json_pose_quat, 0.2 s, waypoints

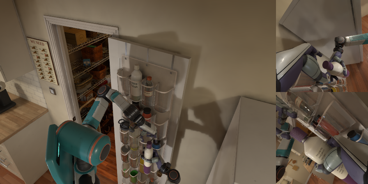R 374 104 1429, -88 48 3, 48 88 0, 45, tips 15 16 121, 21 87 123, 4 66 123, -13 71 119, -29 91 104. L 394 90 1559, 0 0 -100, -93 38 0, 37, tips 15 -10 122, 16 -89 122, 6 -36 87, -8 -31 78, -18 -32 70. Camera 87 -592 2395, 26 79 -55, 95 -30 2
{"right": {"position": [0.374, 0.104, 1.429], "rotation": [0.695, -0.174, -0.674, -0.177], "gripper": 0.045, "thumb": [0.015, 0.016, 0.121], "index": [0.021, 0.087, 0.123], "middle": [0.004, 0.066, 0.123], "ring": [-0.013, 0.071, 0.119], "little": [-0.029, 0.091, 0.104]}, "left": {"position": [0.394, 0.090, 1.559], "rotation": [0.002, -0.557, 0.831, -0.001], "gripper": 0.037, "thumb": [0.015, -0.010, 0.122], "index": [0.016, -0.089, 0.122], "middle": [0.006, -0.036, 0.087], "ring": [-0.008, -0.031, 0.078], "little": [-0.018, -0.032, 0.070]}}

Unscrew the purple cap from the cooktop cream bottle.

{"right": {"position": [0.369, 0.100, 1.433], "rotation": [0.699, -0.141, -0.686, -0.144], "gripper": 0.030, "thumb": [0.016, 0.044, 0.115], "index": [0.020, 0.065, 0.123], "middle": [0.005, 0.054, 0.118], "ring": [-0.012, 0.066, 0.118]}, "left": {"position": [0.391, 0.088, 1.556], "rotation": [0.001, -0.471, 0.882, -0.001], "gripper": 0.027, "thumb": [0.015, -0.016, 0.122], "index": [0.016, -0.079, 0.123], "little": [-0.018, -0.032, 0.071]}}
